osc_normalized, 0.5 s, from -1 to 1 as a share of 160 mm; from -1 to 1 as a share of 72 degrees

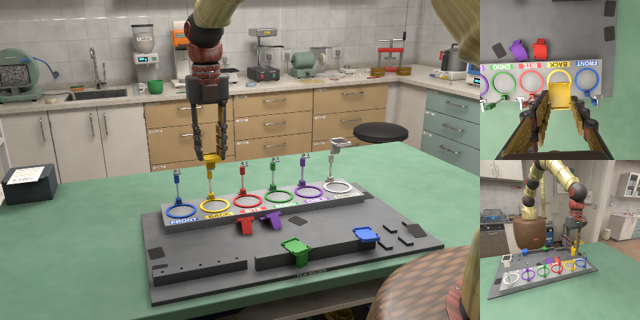R 756 36 174, 0 1 -100, 20 98 1, 36. Base. Camera -114 394 483, 84 -42 -34, -46 -89 -3

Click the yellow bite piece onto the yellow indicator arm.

[0.021, -0.003, 0.149, 0.000, 0.002, 0.000, 0.59, 0.000, 0.000, 0.000]
